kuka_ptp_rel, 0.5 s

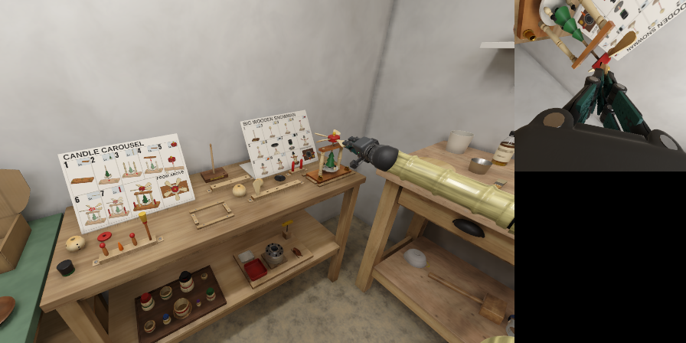R joints 100 100 83 101 23 25 -56, 713 -875 1046, 92 -37 -14, 31 44 84, 3. Torso joints 539. Base. Head -31 28. Camera 128 -75 1417, 76 -44 -48, -51 -86 -2

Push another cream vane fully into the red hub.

PTP_REL {A1 -0.50, A2 -1.20, A3 0.14, A4 -2.23, A5 1.03, A6 -1.46, A7 -1.65}
GRIP(0.0)
